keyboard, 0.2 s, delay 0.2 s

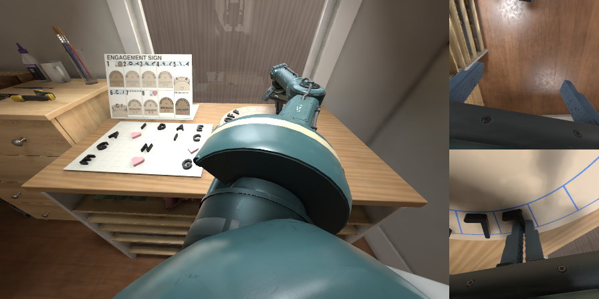R 293 354 756, 28 92 26, -69 1 72, 6. L -386 60 -143, 0 100 0, -31 0 -95, 110. Base. Head -72 40. Camera 1196, 0 64 76, 100 0 0

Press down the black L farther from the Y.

R> r1 z15
